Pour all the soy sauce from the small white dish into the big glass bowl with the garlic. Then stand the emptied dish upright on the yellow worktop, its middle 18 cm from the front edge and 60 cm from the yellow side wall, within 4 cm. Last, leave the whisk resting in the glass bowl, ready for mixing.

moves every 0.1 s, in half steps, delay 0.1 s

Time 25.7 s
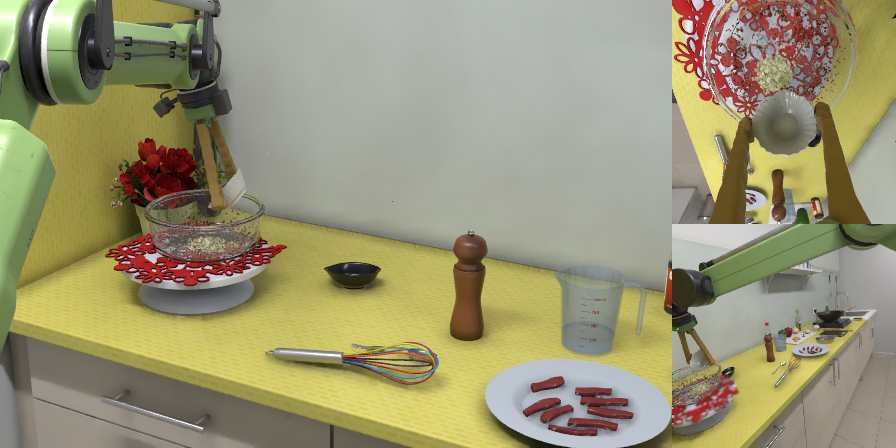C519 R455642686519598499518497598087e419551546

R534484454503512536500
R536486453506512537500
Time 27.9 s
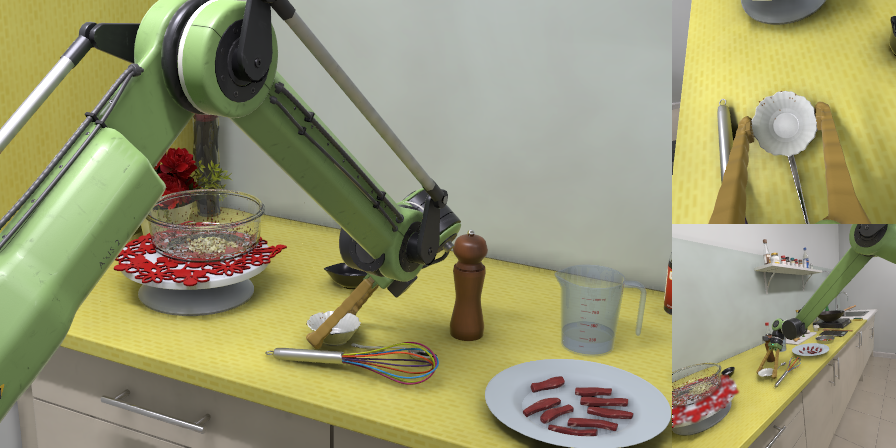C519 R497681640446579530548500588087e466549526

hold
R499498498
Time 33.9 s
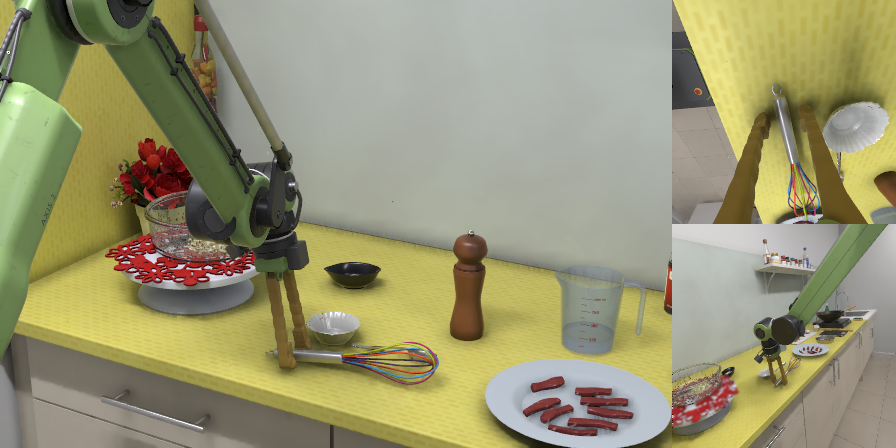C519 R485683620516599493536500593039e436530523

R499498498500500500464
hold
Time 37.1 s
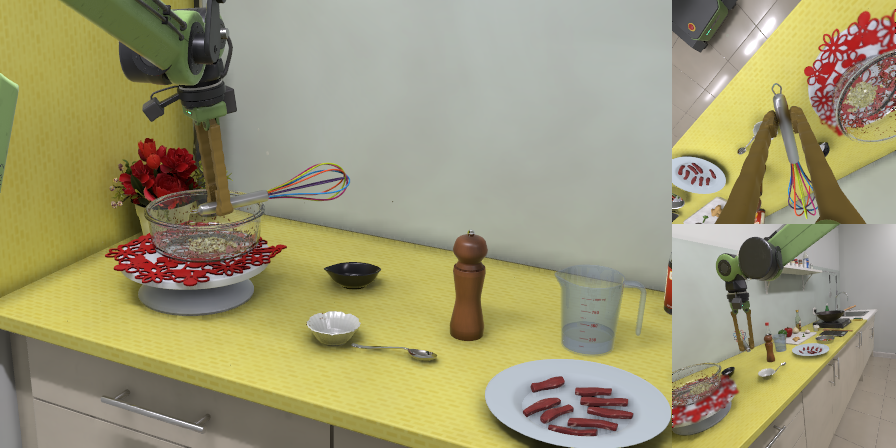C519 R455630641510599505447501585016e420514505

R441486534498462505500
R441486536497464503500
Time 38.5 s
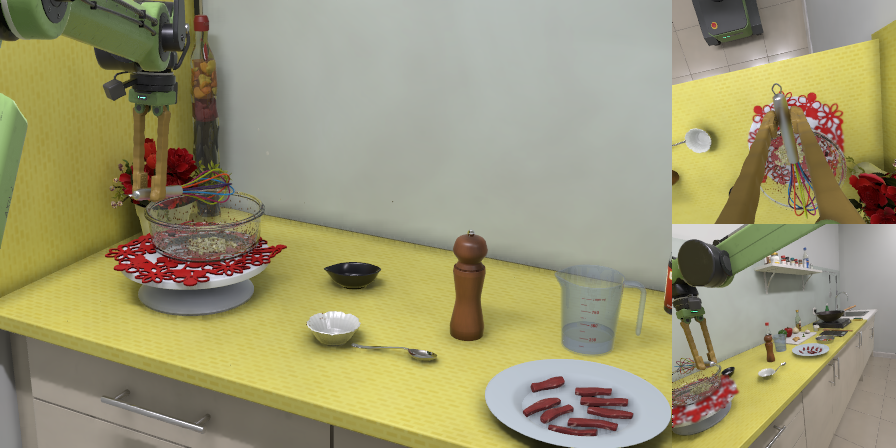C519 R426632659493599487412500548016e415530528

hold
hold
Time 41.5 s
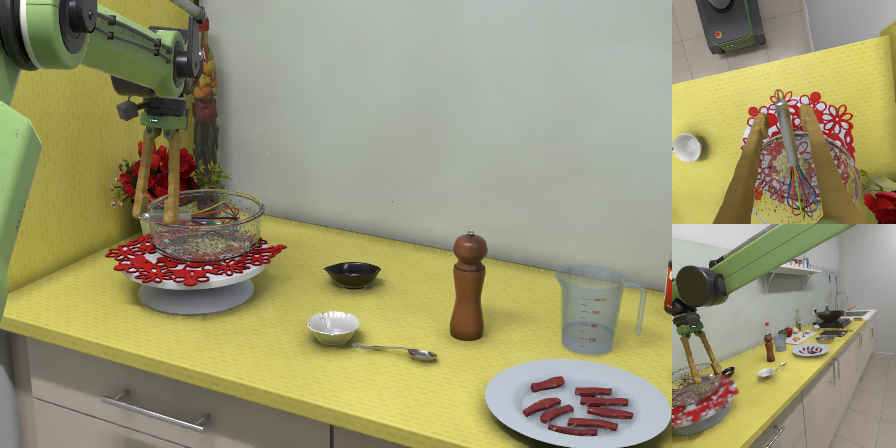C519 R427642662489597479412500548044e417540537

R501440502502500499500
R498420495505500498527
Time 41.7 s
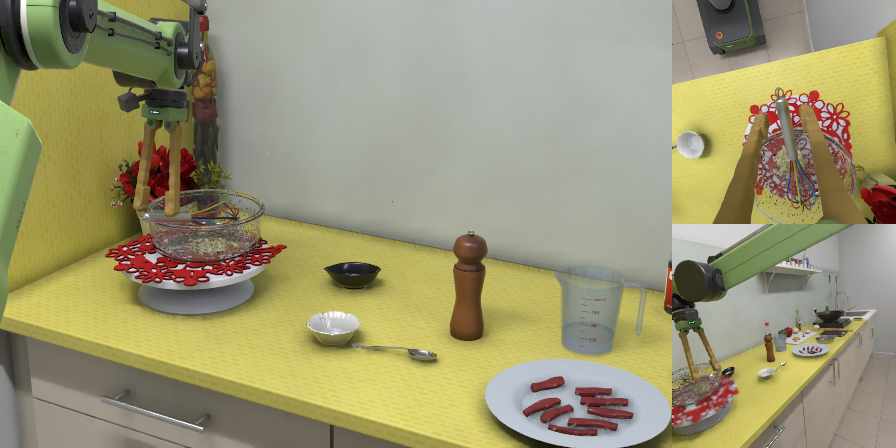C519 R428638663489597479412500548046e417540537

R487416477511500495500
R477426460516500493500
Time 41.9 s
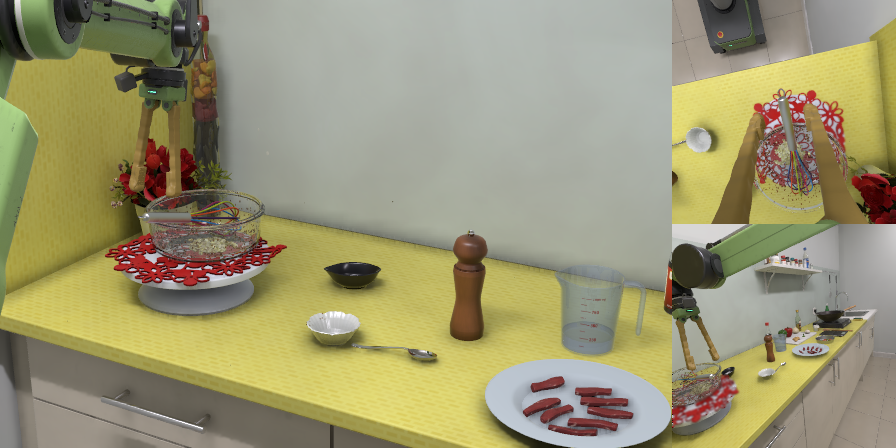C519 R427629662490598482412500548061e417537534

R470434450520500491524
R471438445519500489500
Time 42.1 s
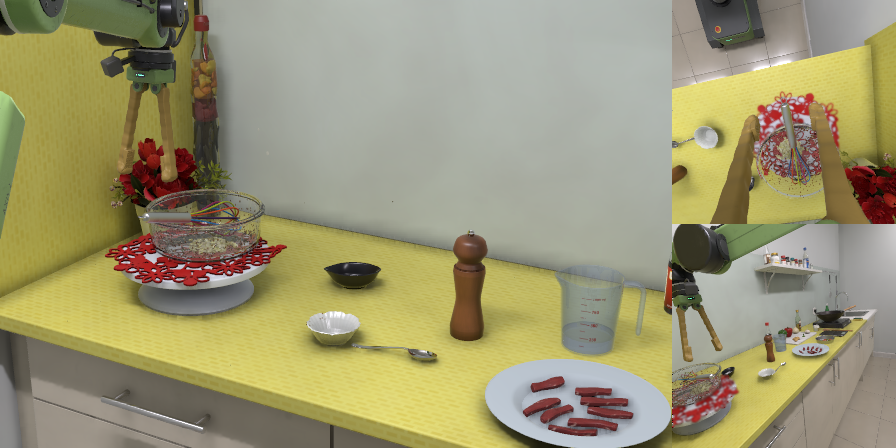C519 R425622657493599488412500548073e415529526

R473448451516500491520
R478460462512500492500
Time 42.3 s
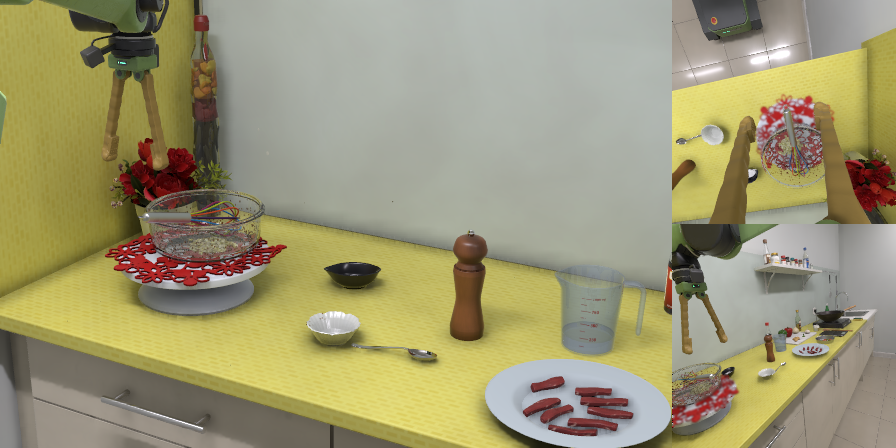C519 R422616651497600495412500548088e412520516

R487474475507500497500
hold
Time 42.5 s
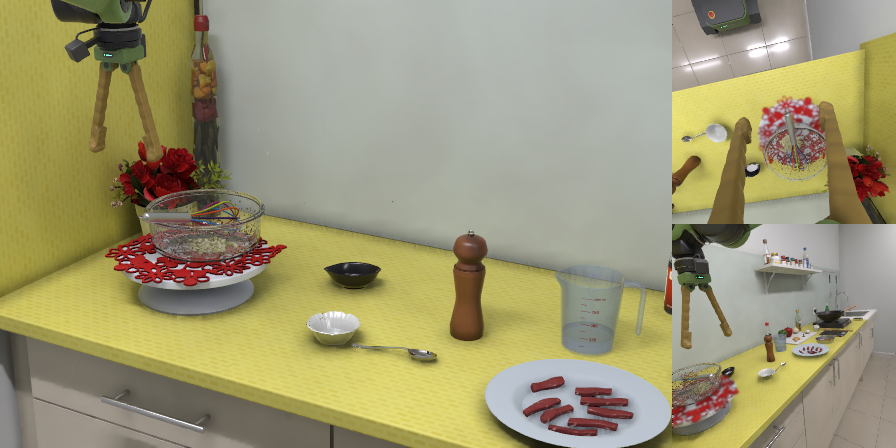C519 R420612648500600499412500548096e410515508

R498496496500500500500
hold
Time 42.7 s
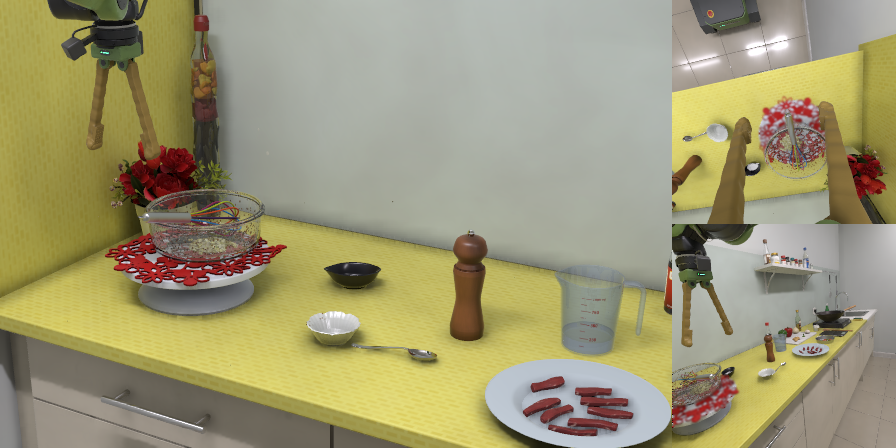C519 R420612647500600500412500548096e410514506

hold
hold
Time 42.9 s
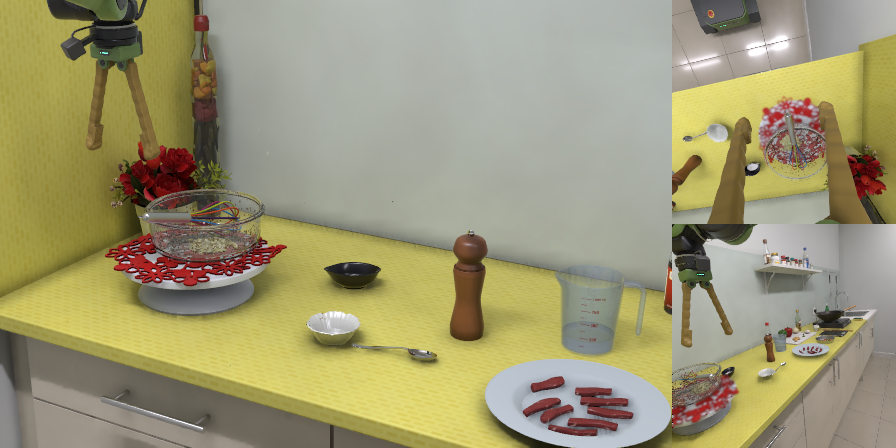C519 R419612647500600500412500548096e410514506

hold
hold
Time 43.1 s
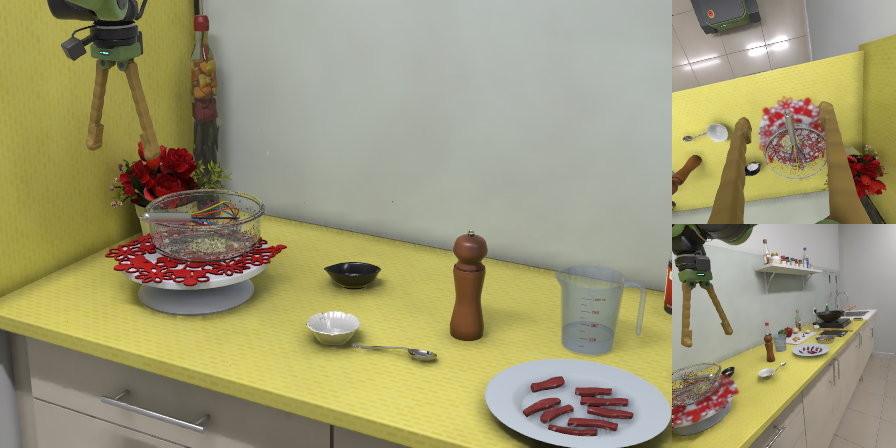C519 R419612647500600500412500548096e410514506

hold
hold
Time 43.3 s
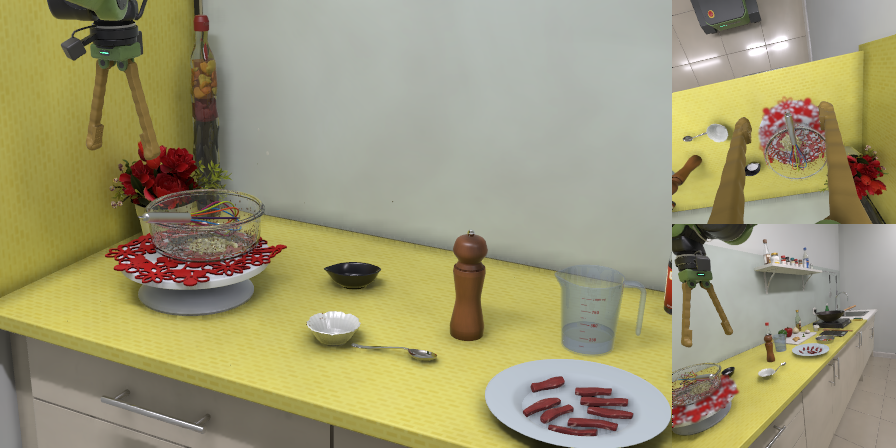C519 R419612647500600500412500548096e410514506

hold
hold
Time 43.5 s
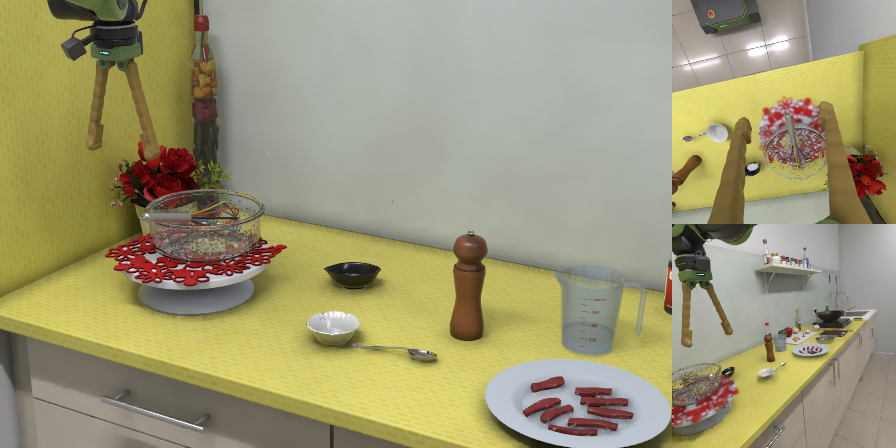C519 R419612647500600500412500548096e410514506

hold
hold
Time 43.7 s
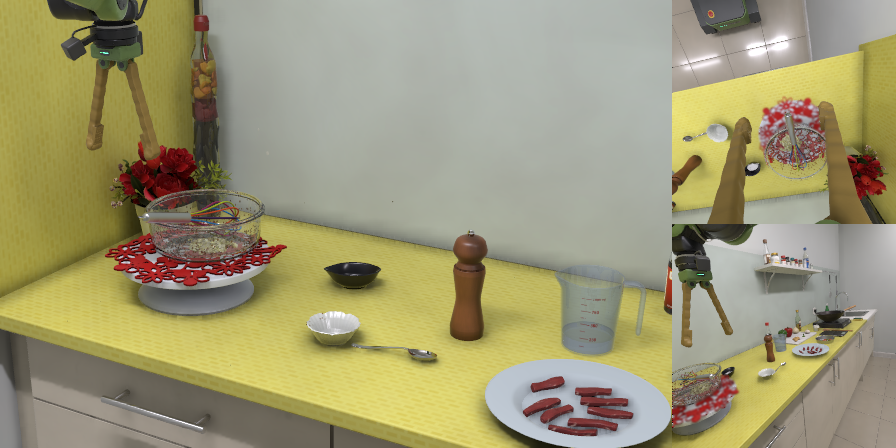C519 R419612647500600500412500548096e410514506

hold
hold
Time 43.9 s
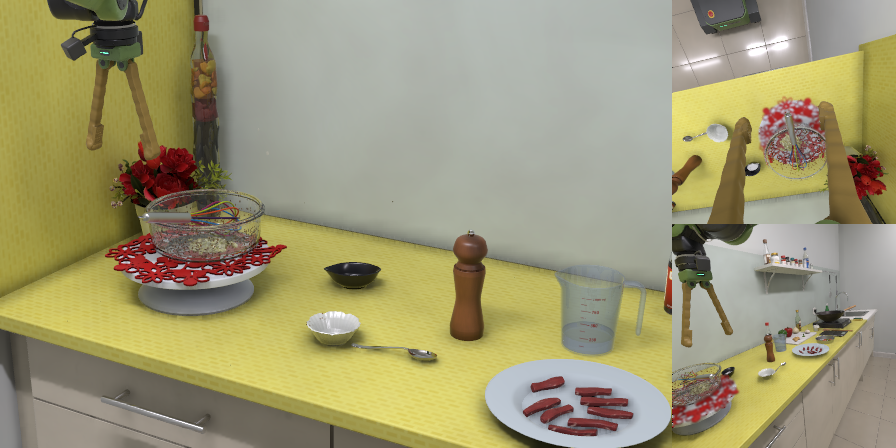C519 R419612647500600500412500548096e410514506

hold
hold
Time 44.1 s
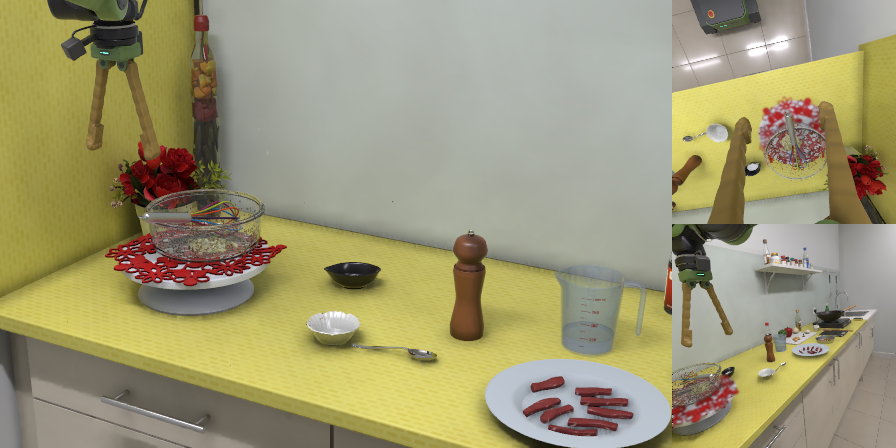C519 R419612647500600500412500548096e410514506

hold
hold
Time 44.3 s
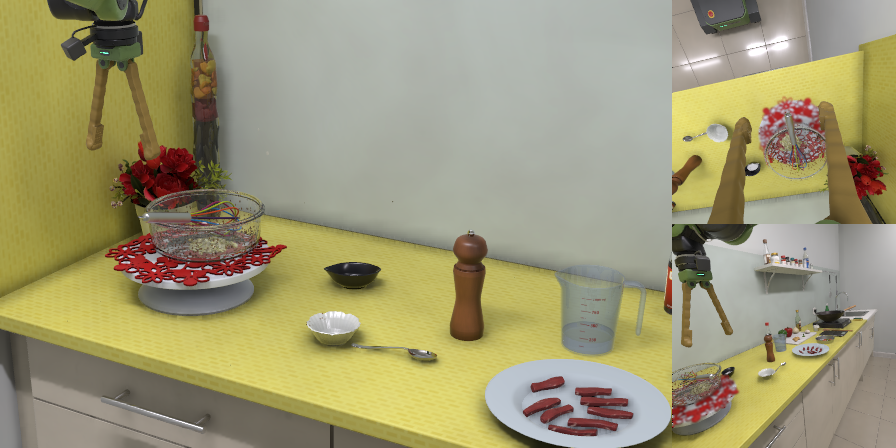C519 R419612647500600500412500548096e410514506

hold
hold
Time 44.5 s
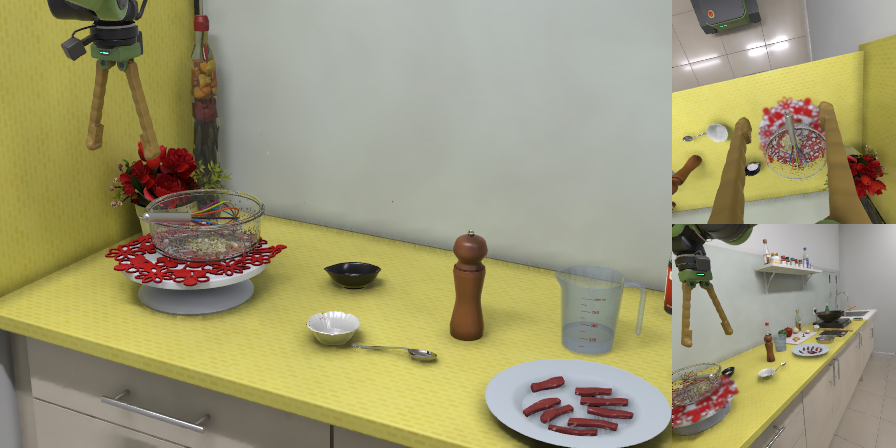C519 R419612647500600500412500548096e410514506

hold
hold
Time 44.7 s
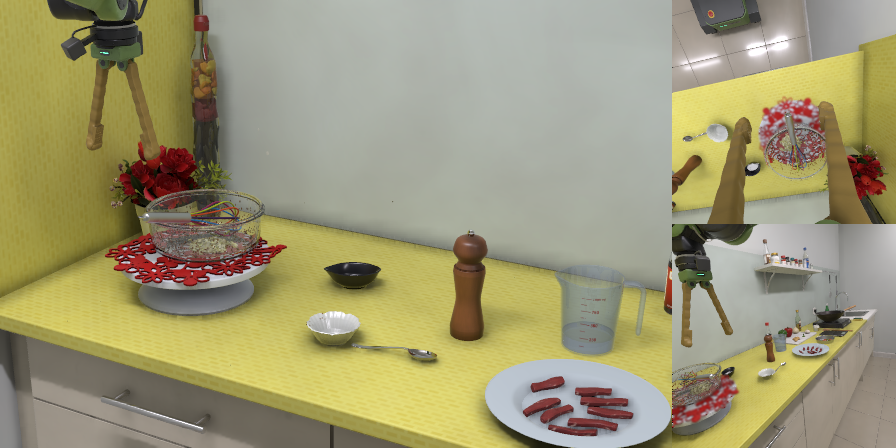C519 R419612647500600500412500548096e410514506

hold
hold
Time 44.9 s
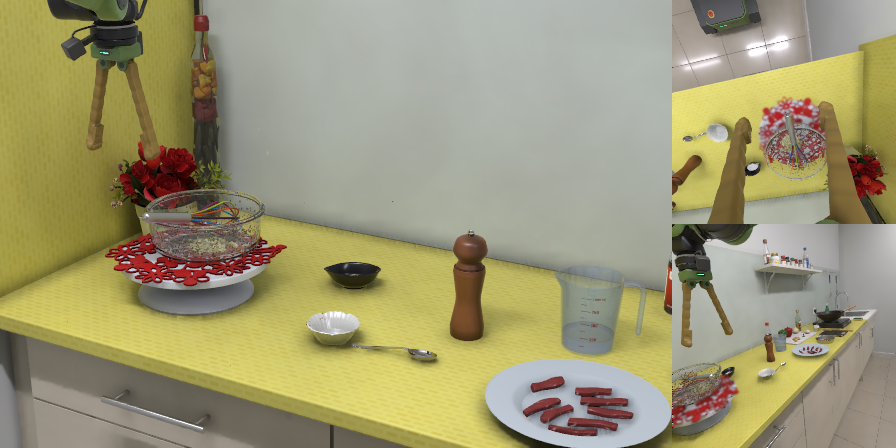C519 R419612647500600500412500548096e410514506

hold
hold
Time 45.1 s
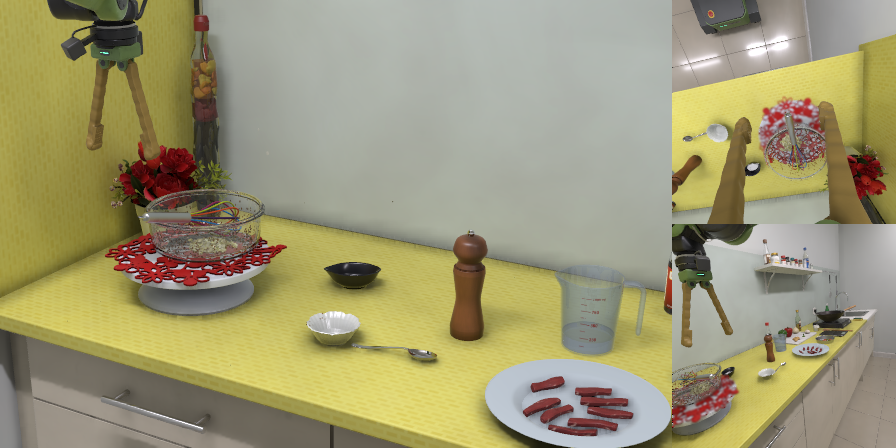C519 R419612647500600500412500548096e410514506

hold
hold
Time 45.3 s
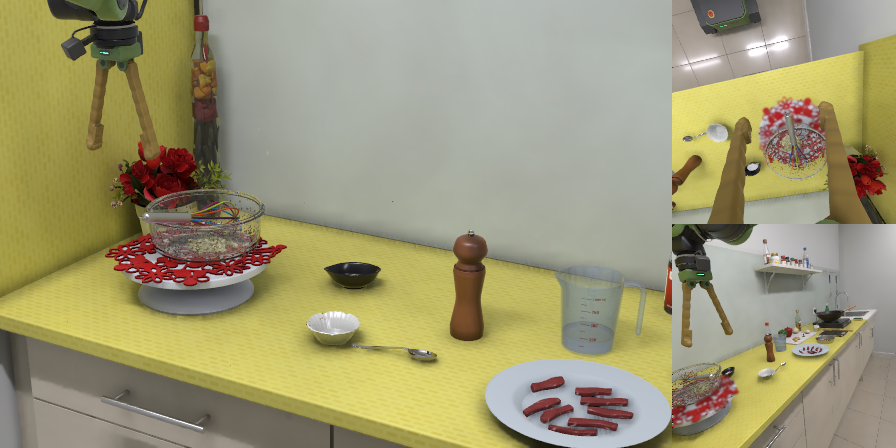C519 R419612647500600500412500548096e410514506

hold
hold
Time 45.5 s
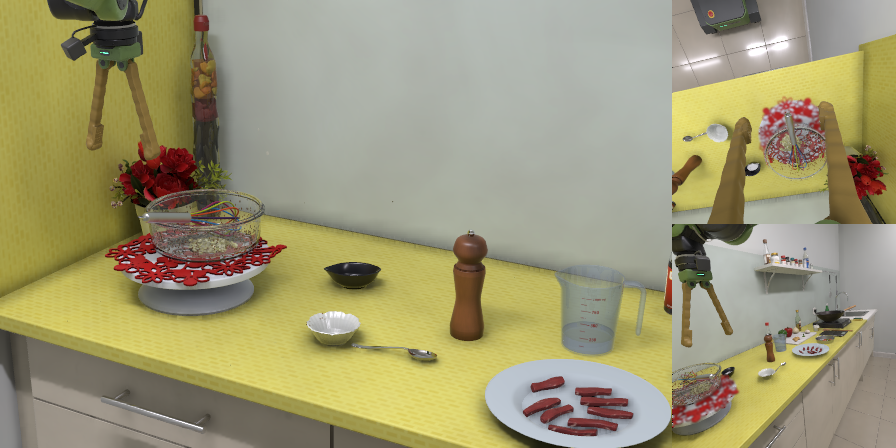C519 R419612647500600500412500548096e410514506

hold
hold
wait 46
done
